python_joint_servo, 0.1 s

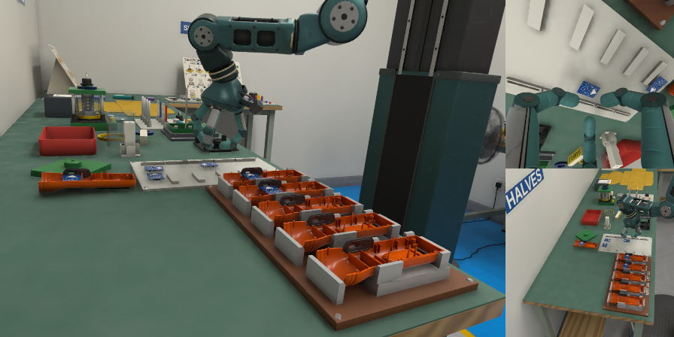R joints 22 3 86 -16 -113 -26, 342 -137 46, 19 -7 -98, 98 4 19, 36, tips 0 -26 137, 23 13 137, -23 13 137. Torso joints 839. Base. Camera 537 634 225, -35 -90 -27, -94 34 8
arm.servo_j([0.390, 0.044, 1.497, -0.285, -1.974, -0.449])
arm.gripper.move(0.036)
arm.move_thumb(0.000, -0.026, 0.137)
arm.move_index(0.023, 0.013, 0.137)
arm.move_middle(-0.023, 0.013, 0.137)
torso.move(0.839)
base.move(0.000, 0.000, 0.000)

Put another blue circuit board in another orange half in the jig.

arm.servo_j([0.386, 0.053, 1.477, -0.283, -1.973, -0.444])
arm.move_thumb(0.000, -0.027, 0.137)
arm.move_middle(-0.023, 0.014, 0.137)
